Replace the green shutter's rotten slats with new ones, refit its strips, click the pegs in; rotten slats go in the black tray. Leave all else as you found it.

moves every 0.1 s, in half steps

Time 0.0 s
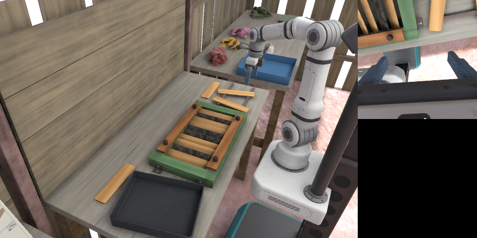C536 R592668573500600501554500584110e623581490

R500500500500500500460
R497508495500506500460
R493518486500512500460
R486532478500522500460
R481542472500530500465
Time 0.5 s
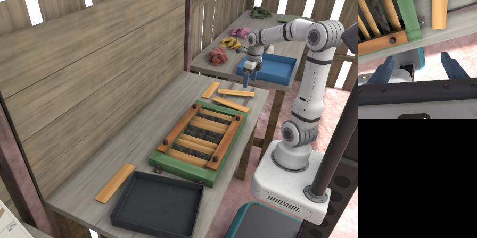C536 R590673570500600501564500577081e623581490

R478550466500534500500
R479552464500536500500
R479552464500536500500
R478550466500536500500
R478550466500536500500
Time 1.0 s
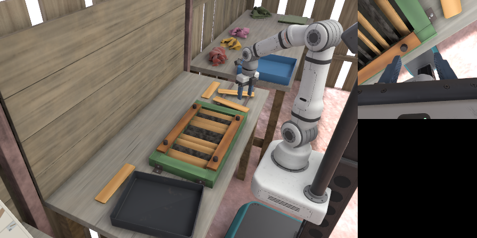C536 R584687560500600501586499551060e622581490

R478552466500536500500
R482546469498532501500
R485536476498524501500
R493520486500514500500
R496508493500506500500
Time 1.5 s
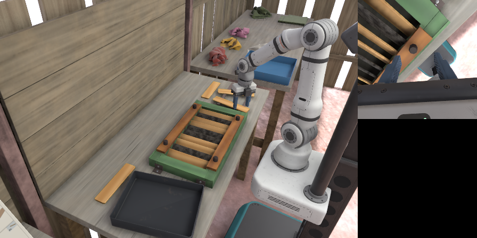C536 R580697554500600500595500531060e620581493

hold
hold
R500502500500500500476
R496514497
R494530492500500500470
R492552488
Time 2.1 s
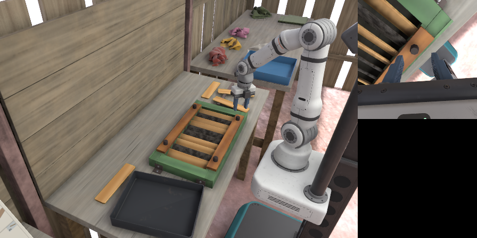C536 R579700553500600500595500531046e618582495

R491564487501500502500
R494558492
R498540496
R500520500
hold
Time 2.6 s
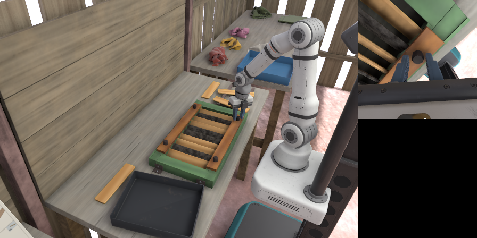C536 R578713552500600500595500531030e612583502

hold
R500498500500500500470
hold
R500500500
hold
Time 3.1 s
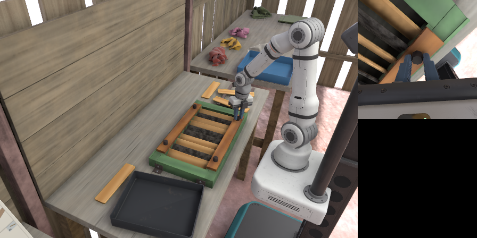C536 R578713552500600500595500531020e613583502

hold
hold
R500484500
R500468500
R496446502
R493428508
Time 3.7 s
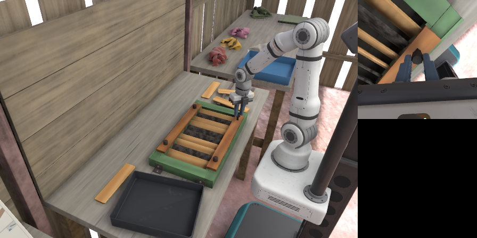C536 R577705552500600500595500531020e615583499

R474444536
R453478567
R439502588
R437504591
R438502590
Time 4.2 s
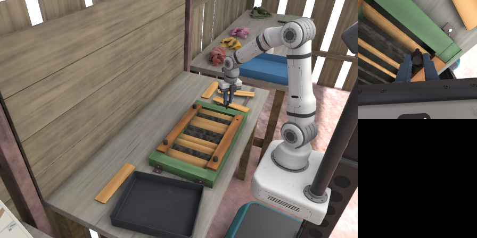C536 R564700571500600500595500531020e608586509

R437502591
R437502591
R436500589
R437500591
R435500592
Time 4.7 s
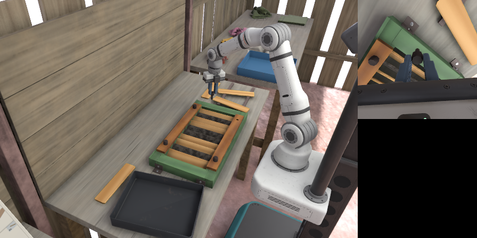C536 R547700596500600500595500531020e595596528

R437502591
R439508588
R451536570
R465566550
R482580525
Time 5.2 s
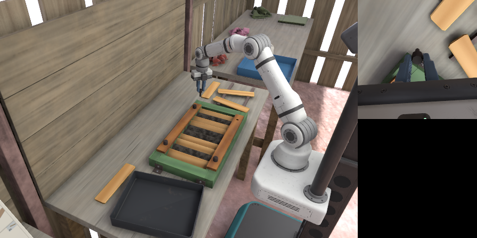C536 R534710615500600500595500531020e583613545

R495576507
R500554500
R501534497
R501514497
hold
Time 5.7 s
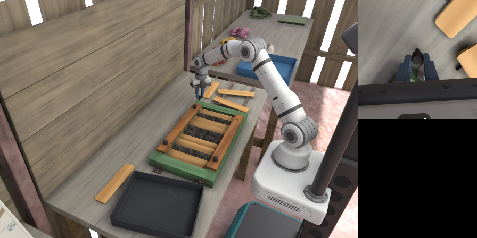C536 R533720615499600501595500531020e581618548

hold
R502506499499500498510
R502506499499500498508
hold
hold
R500500500
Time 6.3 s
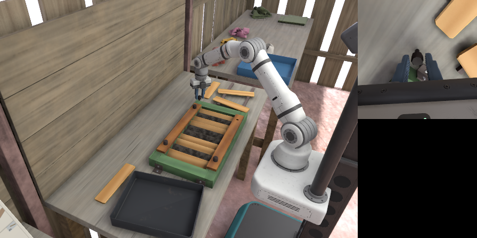C536 R533721615500600500595500531028e580619548

hold
R500492500500500500511
R500478500
R498452496
R498428492
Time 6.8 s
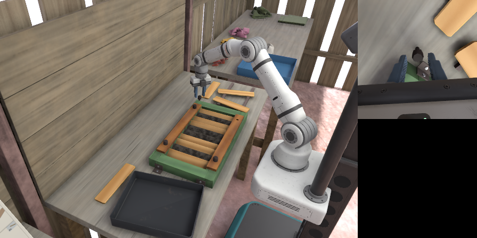C536 R533716615500600500595500531039e581617547

R492426468
R484450434
R477474411
R473488404
R473494404
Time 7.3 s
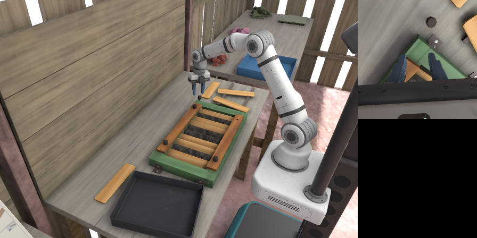C536 R528704598500600500595500531039e583605534

R474496406
R479498421
R486498447
R492500471
R498500488
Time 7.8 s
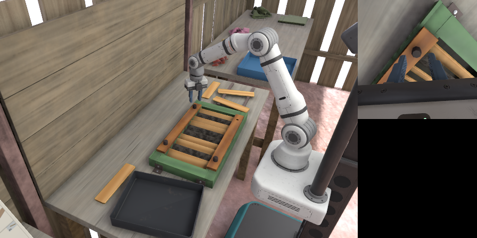C536 R523704580500600500595500531039e582600524

hold
hold
hold
R498508501500500500490
R498520501
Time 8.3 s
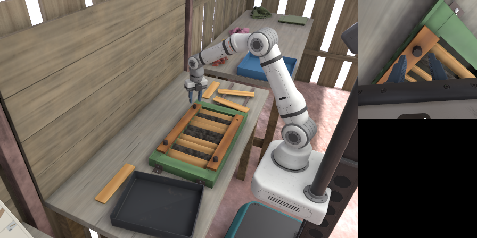C536 R523705579500600500595500531039e582600524

R498534501
R500540500
R500534500
R500524500
R500512500
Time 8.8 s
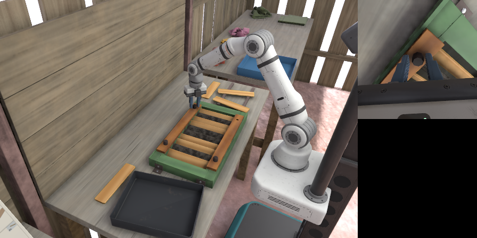C536 R523713580500600500595500531029e579603527

R500504500
R500500500
R500500500500500500470
hold
hold
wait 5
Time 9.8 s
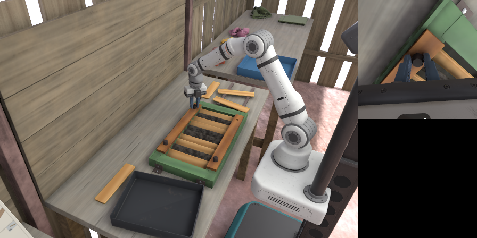C536 R523714580500600500595500531021e579603527

hold
hold
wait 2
R500484500
R500466500
R498444501
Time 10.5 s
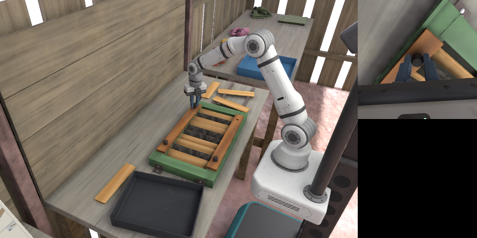C536 R523710580501600500595499531020e580603526

R497434511
R491452543
R483478581
R479496603
R480506605
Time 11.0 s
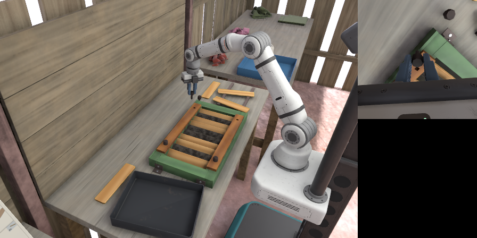C536 R519701598500600500595500531020e579607533

R483536585
R486568561
R493582530
R498576510501500502500
R502554499
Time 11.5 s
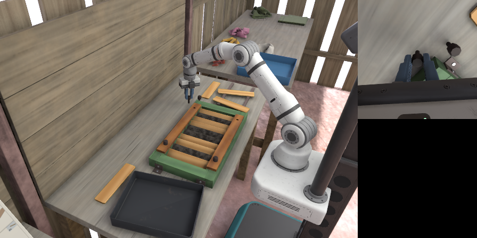C536 R517718609500600500595500531020e573621545

R501534497
R501516497
hold
hold
R500504500499500498510
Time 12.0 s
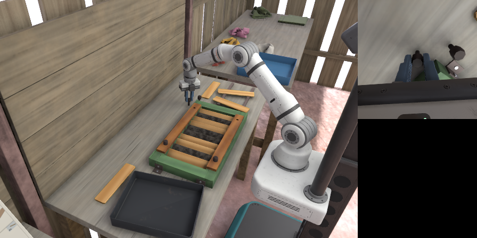C536 R517721609500600500595500531020e572622545

R500504500500500500508
hold
hold
R501490497500500500511
R499474498
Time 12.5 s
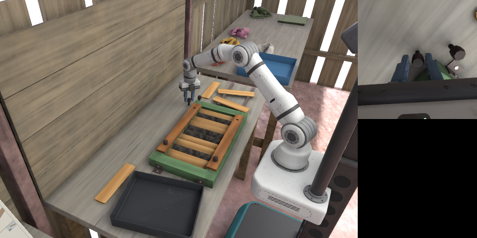C536 R517720608500600500595500531034e572622545

R500450496
R502424490500502500500
R507424465500506500500
R513450428499512498500
R518478403499516498500
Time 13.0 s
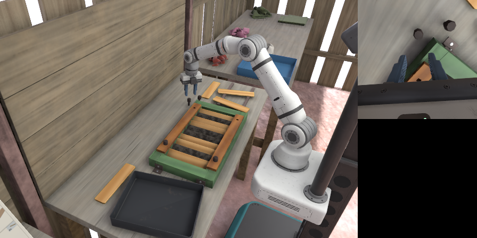C536 R519705598500600500597500525039e576612537

R518492396500518500500
R519496393500518500500
R518498392500518500500
R517498394498518501500
R517498394497518499500
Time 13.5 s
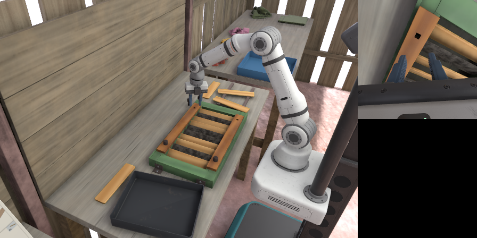C536 R524705569499600500600501508039e583598520

R519498393499518498500
R519498393500518500500
R519498393500518500500
R517498394498518501500
R517500394498518501500
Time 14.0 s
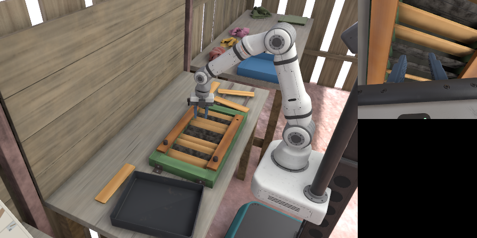C536 R528705540499600500600501490039e591589505

R517498394499518498500
R517498394499518498500
R517498394498518501500
R517498394498518501500
R517498394500518500500
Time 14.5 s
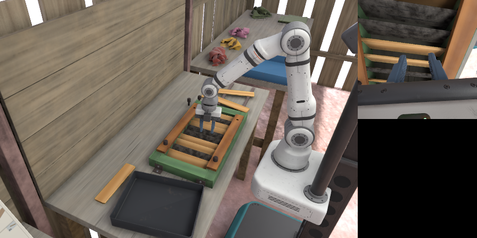C536 R533704511500600501596501473039e599585492

R517500394499518498500
R517500394497518499500
R516498395498518501500
R517498397500518500500
R514498414500514500500
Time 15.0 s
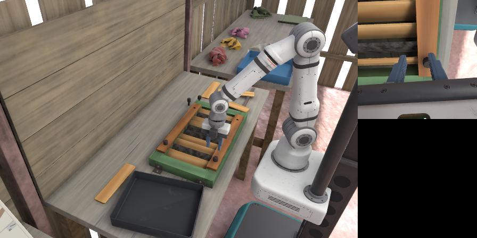C536 R538704482500600501591500458039e606583484

R507500440498510501500
R503500467
R502498486497502499500
hold
R500500500500500500500
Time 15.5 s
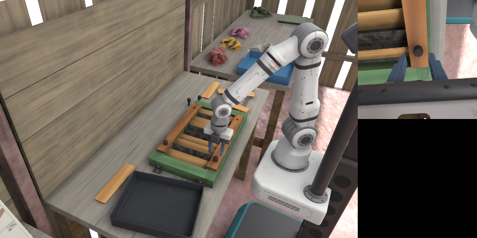C536 R539704476500600500589500454039e607583482

hold
hold
R500508500500500500490
R500520500
R500532500
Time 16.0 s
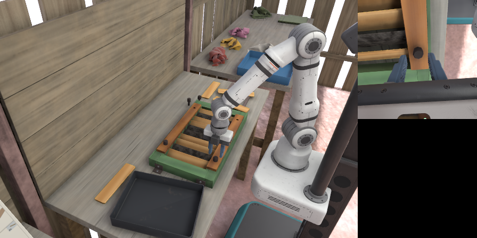C536 R539707476500600500589500454033e605583482

R499538498
R501534497
R502524499
R502512499
R500504500
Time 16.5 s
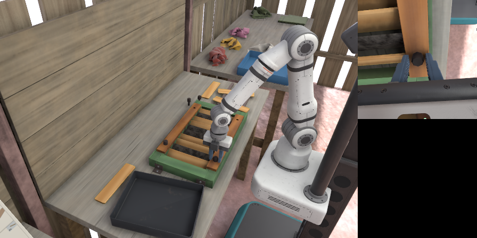C536 R539714476500600500589500454029e599585482

hold
R500500500500500500470
hold
hold
hold
hold
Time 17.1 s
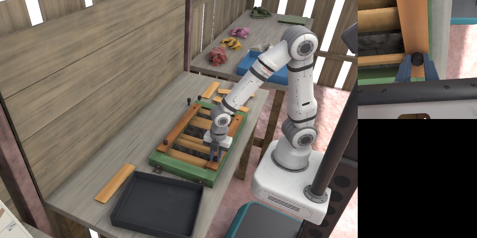C536 R539714476500600500589500454020e599585481

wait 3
R498484501
R498466501
R496444502
R489436501
R454452499
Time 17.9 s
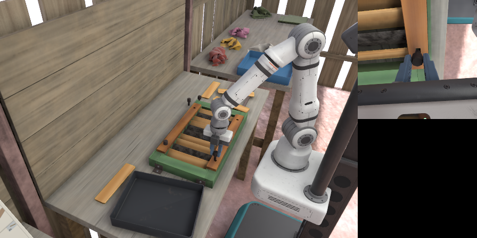C536 R538704476499600500589501454020e606583482

R418476497
R395494498
R392500500
R389500499
R389500499
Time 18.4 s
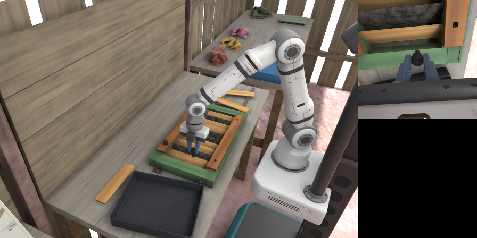C536 R512701475500600500589500454020e587589481

R389500499
R389500499
R388502497
R390502496
R391500498
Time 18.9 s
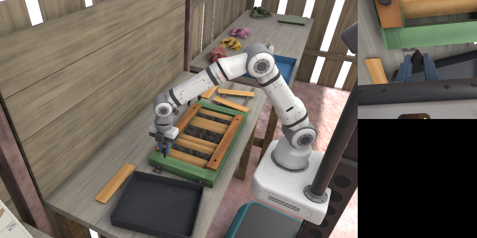C536 R481701475500600500589500454020e564602480

R394506499
R411536498
R438566498
R468580499
R490576498
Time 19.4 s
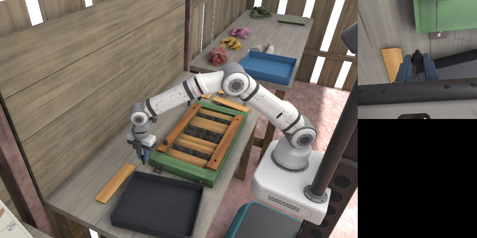C536 R461713475500600500589500454020e547619479

R502556499
R503532501
R501514502
R500504500
hold
hold
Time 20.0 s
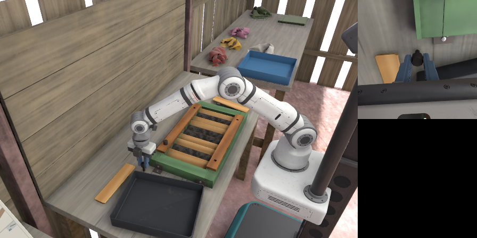C536 R461721475500600500589500454020e544622479

R500504500500500500510
R500504500500500500509
hold
hold
R502490499500500500510
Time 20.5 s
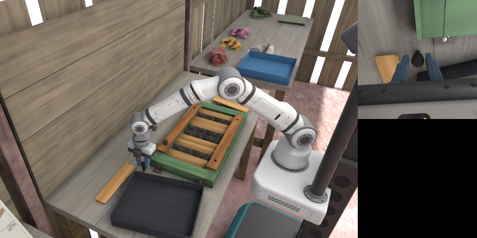C536 R461722475500600500589500454029e544622479

R500476500
R501452502
R505426506
R519426524
R540448551
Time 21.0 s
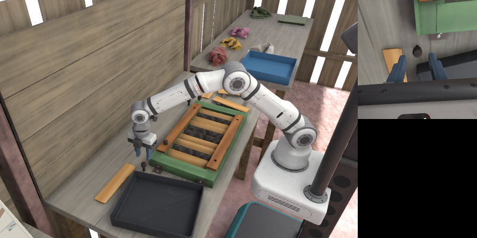C536 R463708477500600500589500454040e549616481

R557474572
R564490580
R564496580
R562498576
R553498563
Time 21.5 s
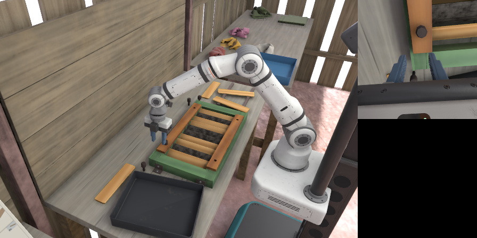C536 R479705497500600500589500454040e562604490

R536498544
R520500526
hold
hold
hold
